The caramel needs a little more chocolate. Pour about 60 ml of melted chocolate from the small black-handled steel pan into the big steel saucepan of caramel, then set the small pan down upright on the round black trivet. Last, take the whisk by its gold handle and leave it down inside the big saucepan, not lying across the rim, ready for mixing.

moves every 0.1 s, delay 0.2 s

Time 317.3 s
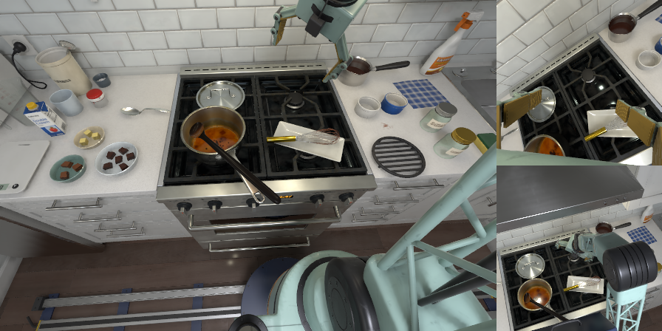C558 R543593407494590544580531448176e552436285

hold
R500502500
R500507500e500507500
R500515500e500516499
R500522500e500522500
R500526501e500523503
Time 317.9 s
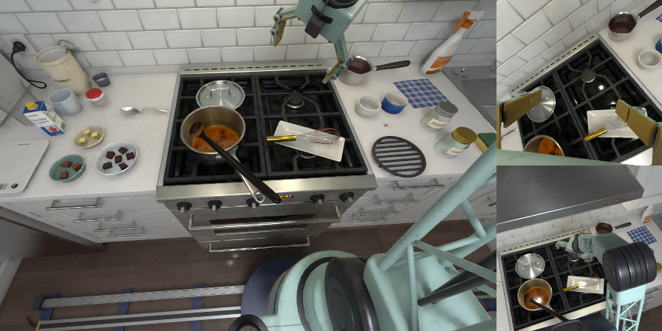C558 R543593407494590543580531448176e552435285

R500526500e500523503
R500525500e500523502
R500522499e500522500
R500521500e500521499
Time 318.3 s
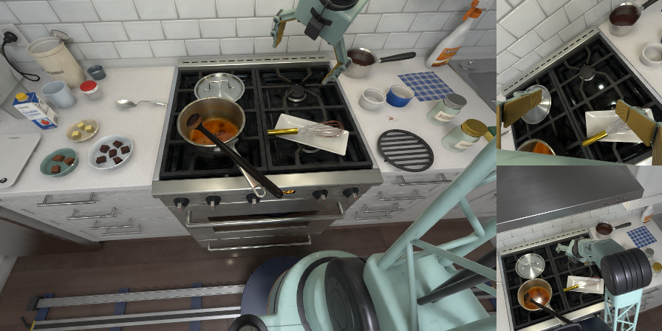C558 R543595407494590543580531448176e552435286

R500521500e500521500
R500520500e500521499
R500521500e500521499
R500521499e500522499
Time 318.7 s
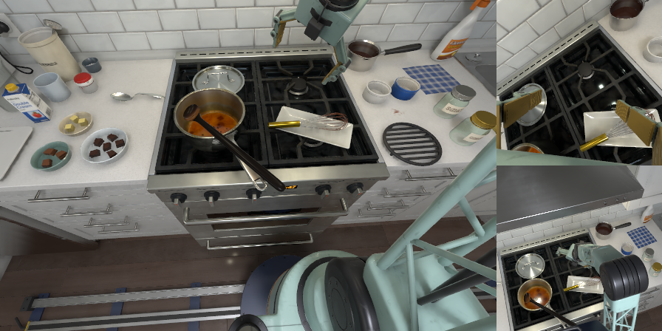C558 R543595407494590544580531448176e552435286

R500520500e500521498
R500514500e500520495
R500507500e500512495
hold
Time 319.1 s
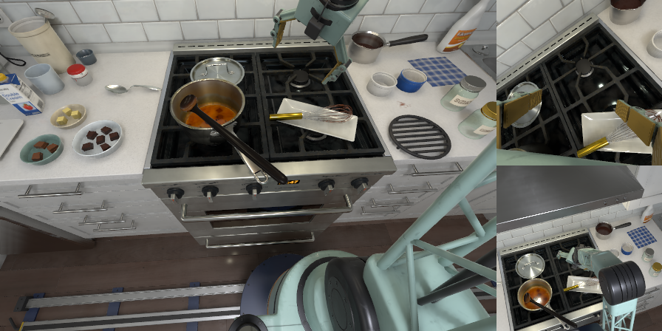C558 R543594407494590544580531448176e552435286

hold
hold
hold
R504500500499503502460
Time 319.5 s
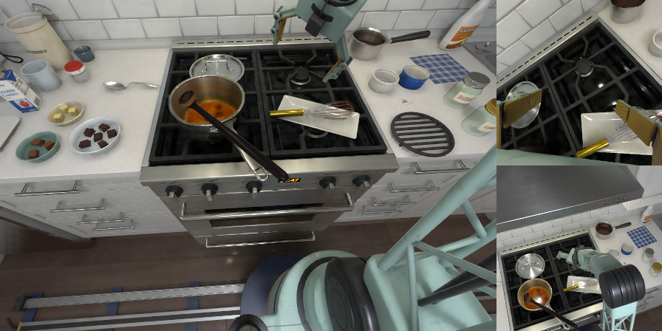C558 R543593407494590544580531448176e552436284

R508499500498506505460
R515498500497511509460
R519498500495516513460
R525498500494520516460
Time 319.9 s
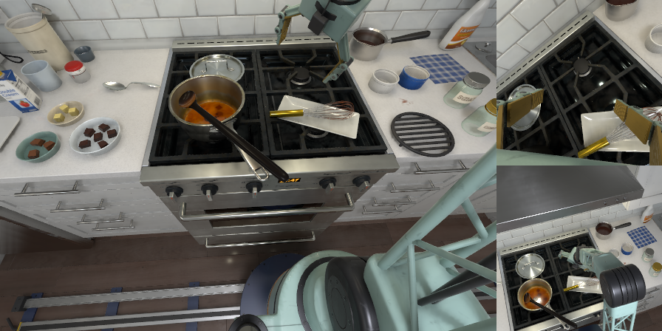C558 R545593407492590542575534443165e553436285

R527497500493522517460
R528496500493523518460
R528497500493523518460
R529497501494523517460
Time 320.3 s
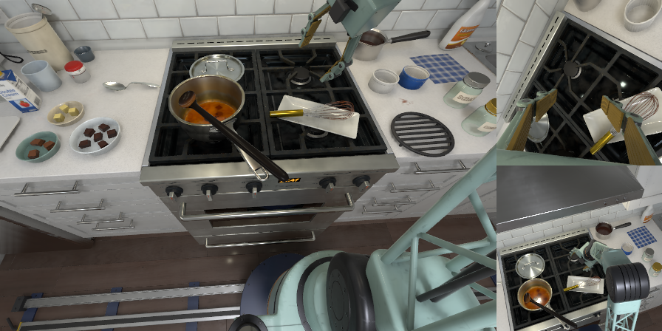C558 R555591407482591538546542422108e558436286

R529497500493523517467
R528497500493522517500
R528497500493522517500
R528496500493523517500
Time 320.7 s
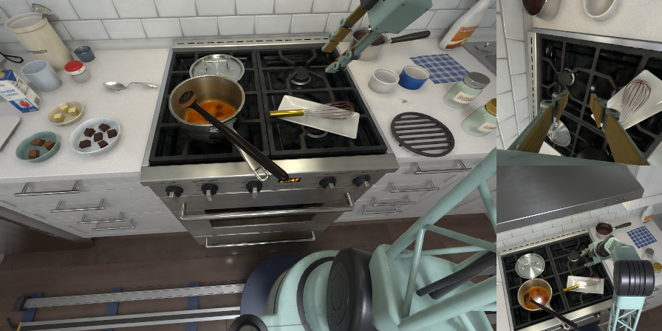C558 R567590407471588537505540409054e565437290

R528497500493523517500
R528498501493523517500
R528497501494522517500
R529497502494522517500
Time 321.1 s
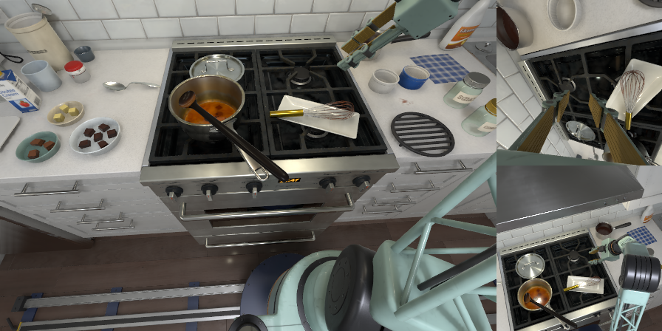C558 R579588407462583540466527410054e573439293

R531498504493522518500
R533500510491522518500
R535504515490522518500
R537505520490521518500
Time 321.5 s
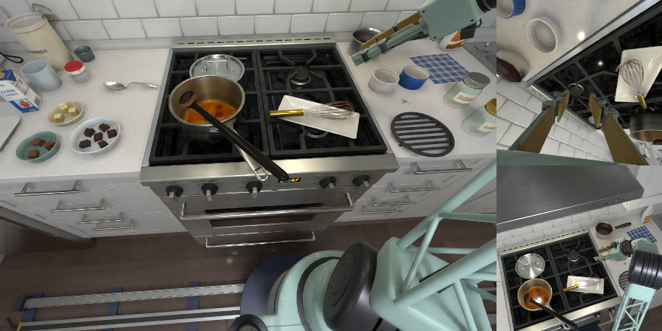C558 R592587408455577546434505425054e582441296

R538506522490521518500
R539507524490521518500
R539507524490521518500
R540506524490521518500
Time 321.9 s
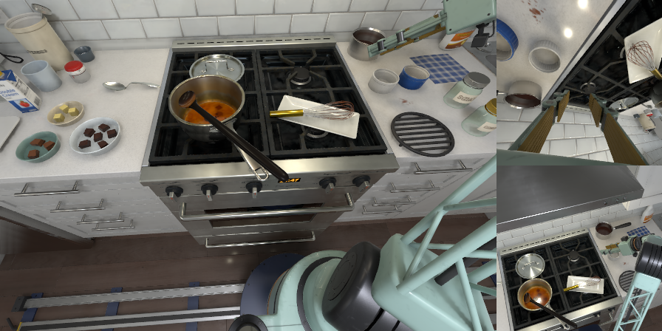C558 R607589416449571548417475450054e595447305

R540506525490521519500
R538506525490521518500
R536506525489521517500
R531505526487521515500
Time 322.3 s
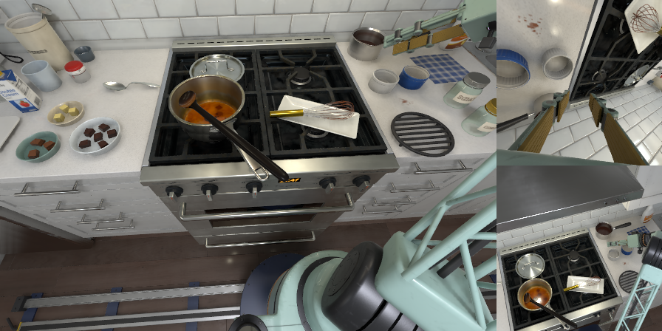C558 R624591427445565552418446481054e610456315

R527505527485520513500
R523505529482519512500
R521504530481519511500
R519505530481519511500
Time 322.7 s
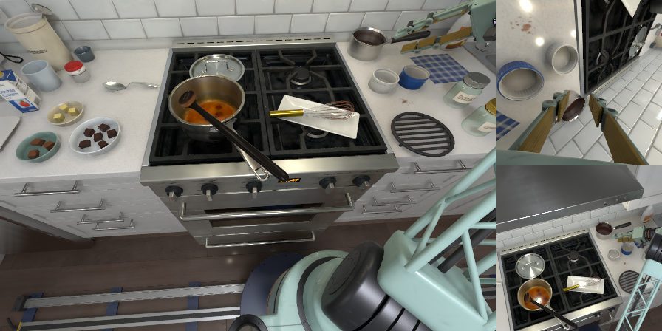C558 R637593437446565553432429517054e620464322

R518504529481519511500
R520505530481518511500
R520505530481518511500
R519505530481518512500
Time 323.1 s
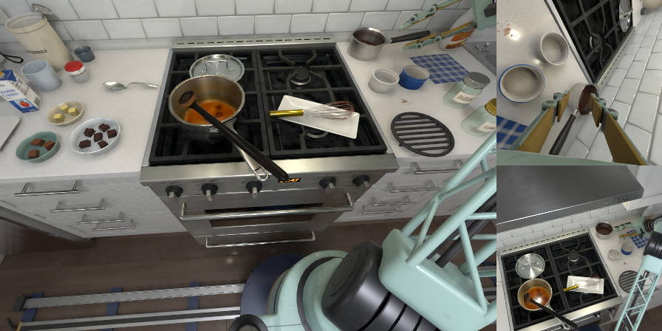C558 R645595449447571546453430554054e624473332

R518504530481518512500
R518505528482517511500
R516504525485515509500
R511503518490511507500
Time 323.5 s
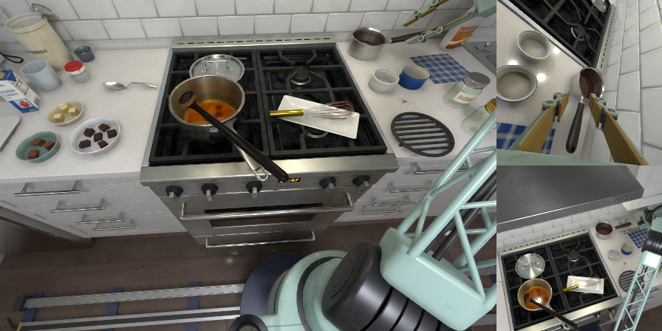C558 R653597462445575537481446582054e630486344

R506502511495507505500
R503501505499504503500
R501500503500502501500
R500501501
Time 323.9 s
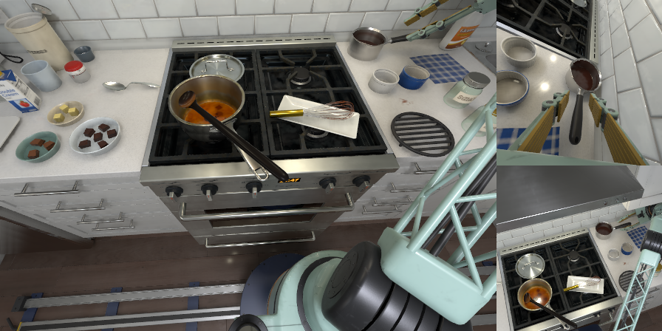C558 R658598468443575533497458591054e636498352

hold
hold
hold
R498506503500500500487
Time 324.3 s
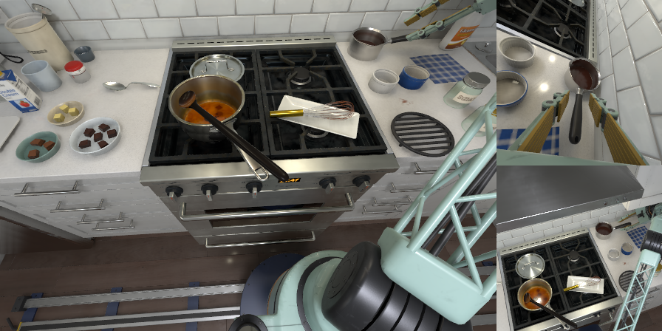C558 R658598468443575533498458591054e636498352

R495514507
R491525512
R488530514
R487532515
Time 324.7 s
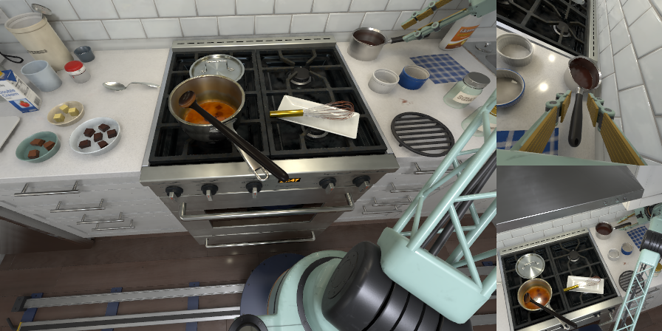C558 R657602470443575533498458591041e636499353

R488531514
R489524510
R490517508501501499500
R492511505
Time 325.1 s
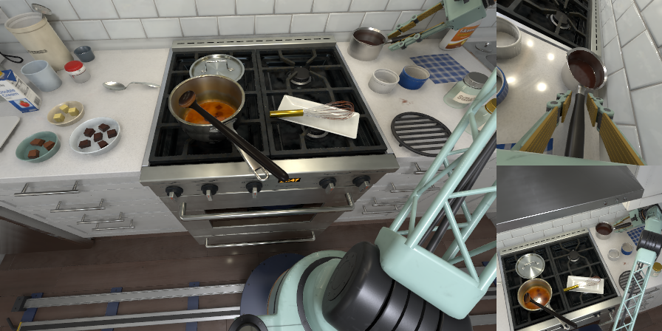C558 R651615476442575533498459591041e635506360

R495507503
R498504501
hold
hold
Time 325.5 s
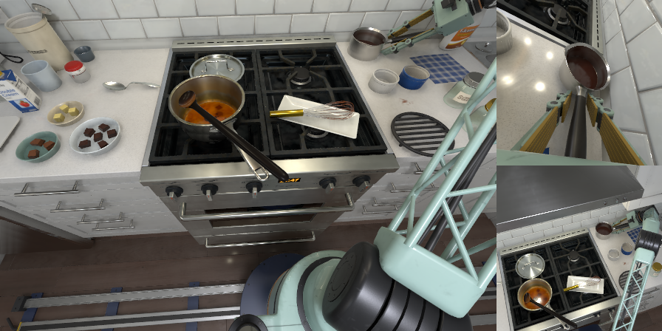C558 R648619478443575534498458591041e634508362

R499501501
R499502501
R498503501
R498503501
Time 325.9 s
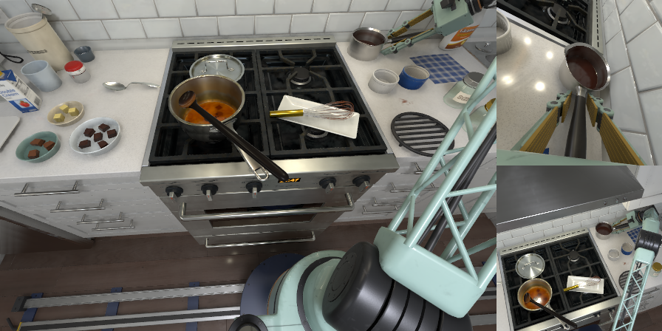C558 R648619478443575534498458591041e634507362

hold
hold
R499503501
hold
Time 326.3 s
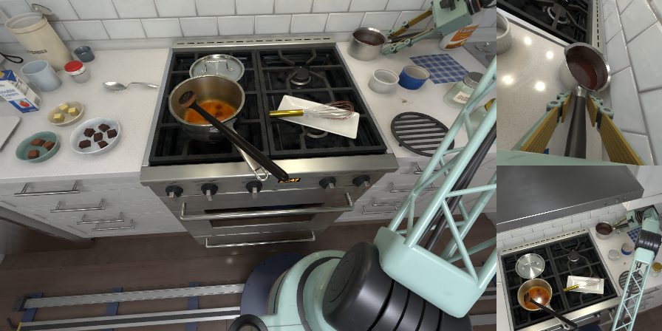C558 R648619478444575534498458591041e634507362

R499503501500500501460
hold
hold
hold
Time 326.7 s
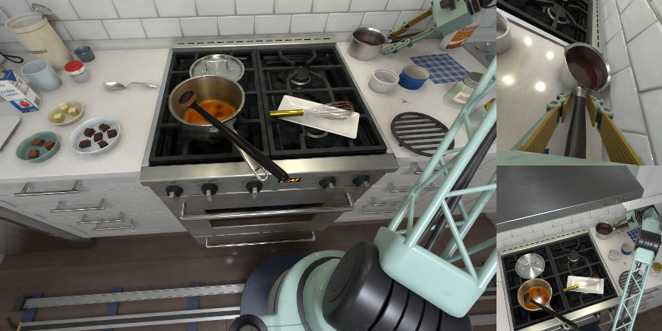C558 R648619478443575533498459591039e634507362

R499502500
R499502500500500500500
hold
hold
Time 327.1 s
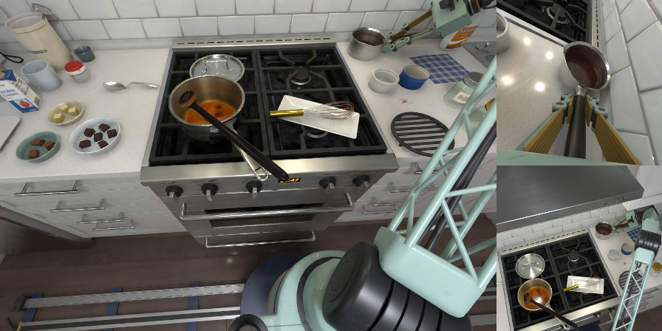C558 R648620479443575534499458591023e634508362

R499498499
R498493497
R496486494
R493478490
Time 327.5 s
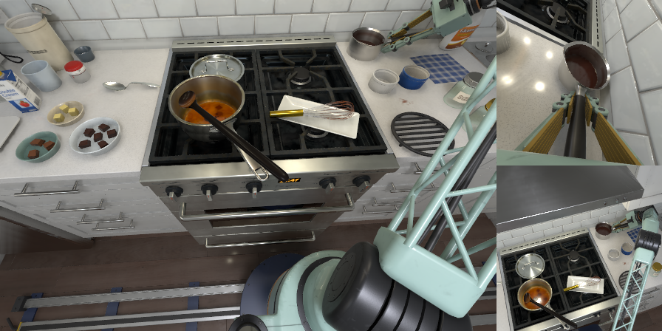C558 R648620478444575534499458591023e633507362

R490474484
R486475481
R487481483
R491488488
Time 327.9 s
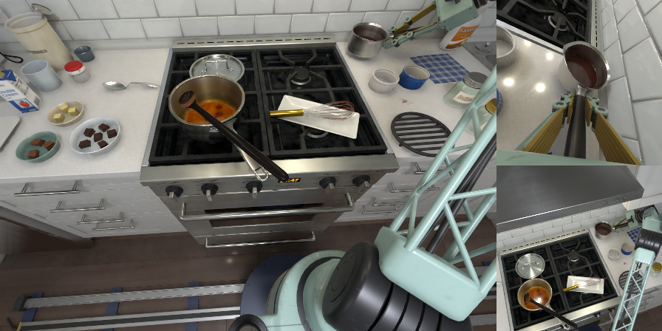C558 R644612473445576535499457590023e630499357

R496493494
hold
hold
hold
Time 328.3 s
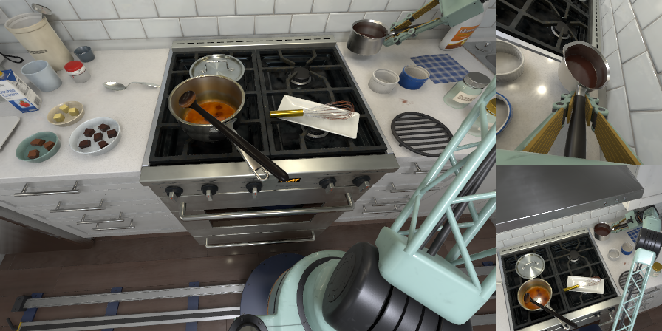C558 R641608469444576534498458591023e627492353

R496498495
R490499489500499502500
R481499480500497502500
R474499473500496502500
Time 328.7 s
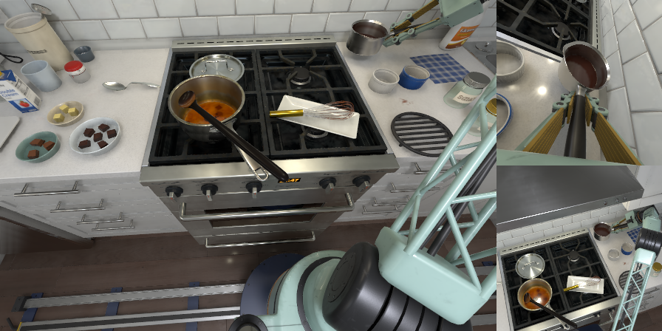C558 R640608468444575534498458591023e627492353

R468499466499495502500
R465499462499495502500
R463500461498494502500
R462500461498493502500
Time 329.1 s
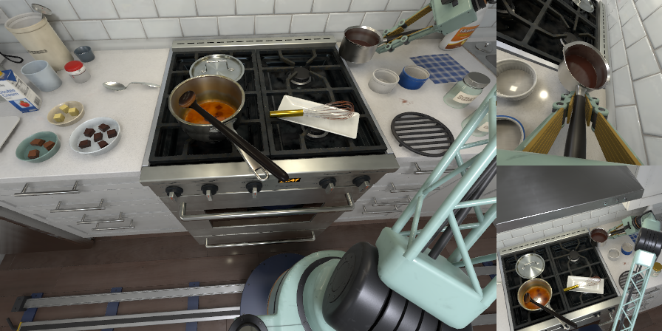C558 R629609456442575533494456590023e622483347

R463500461497493502500
R463500461497493502500
R463500461498493503500
R462499463498494503500
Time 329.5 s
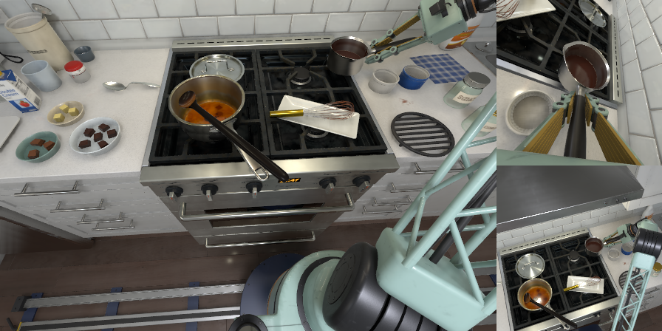C558 R613609440441575529488457589023e614473340

R461495467498494503500
R458491472499493502500
R456486480499493502500
R454481485499494503500
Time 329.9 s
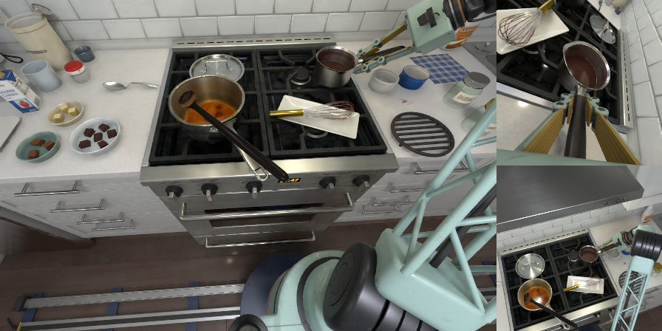C558 R597609426439575525482456588023e606465333

R452478489500494503500
R452476490500494503500
R452476491501494503500
R452477491501494504500
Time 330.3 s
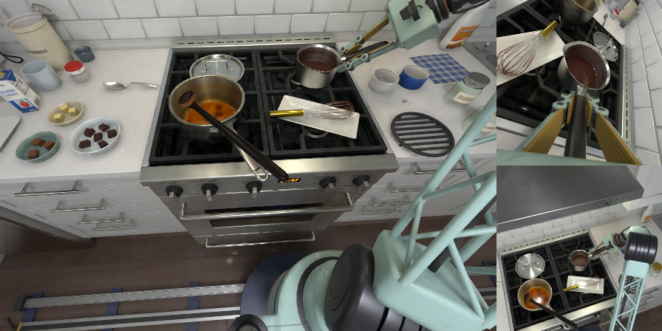C558 R578602420437575521475455586023e594457327

R451477491501494504500
R451477492500494504500
R451478493501494503500
R451480496501493503500
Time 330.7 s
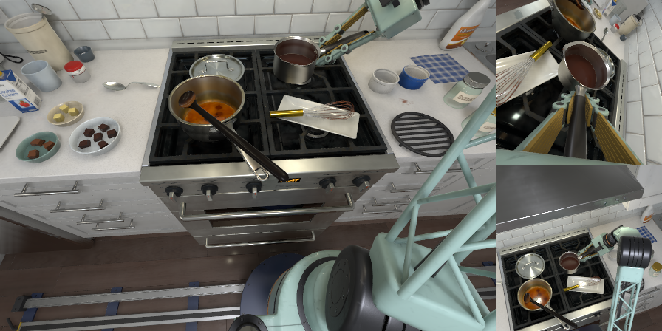C558 R557593416435574517469454583023e583451321

R449483498502492504500
R448487502502492504500
R447488503502492504500
R447489505502492504500
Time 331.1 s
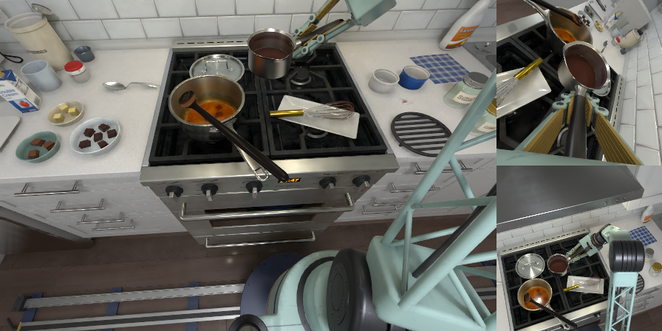C558 R537586414433573513462451578023e572447316

R447489505503492504500
R448490505503492504500
R449490502505493505500
R452492501507495506500
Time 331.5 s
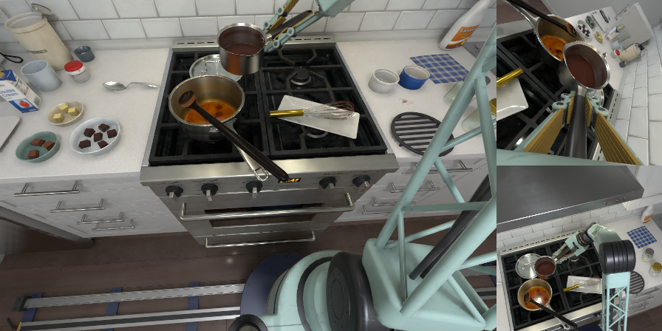C558 R515582415431572508453448571023e563447317

R457492496510497508500
R462493493511498509500
R466494490512498509500
R472495491511498508500
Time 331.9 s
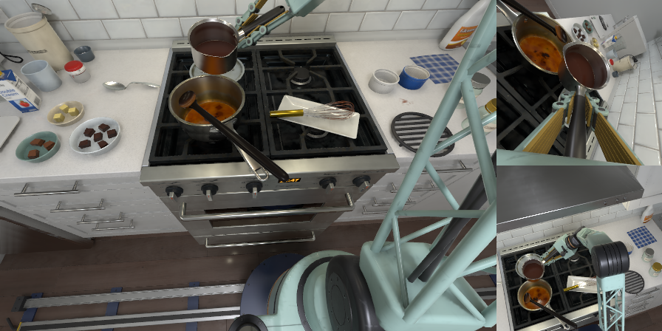C558 R495580415427567512453437561023e556446316

R480496493508498506500
R489496497504499505500
R494497499
R497498500500499502500
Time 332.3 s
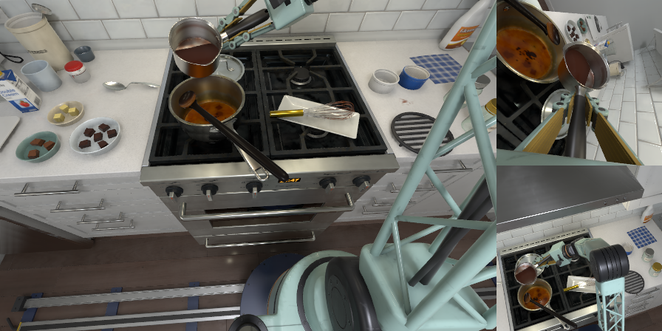C558 R485579411422558522458424550023e553444312

R499499500499499502500
hold
hold
hold
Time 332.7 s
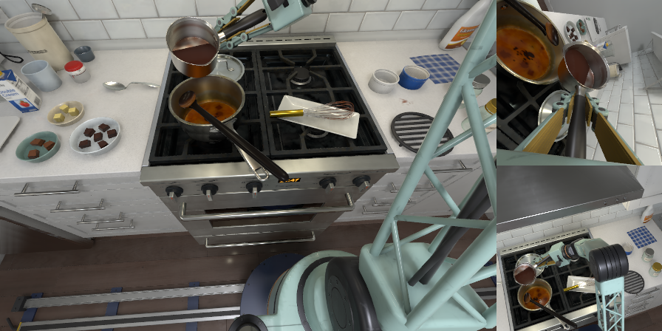C558 R484578411420557521458423549023e553444312

R500498499501500502500
R500498499504500504500
R501498499508501507500
R502499498510501509500
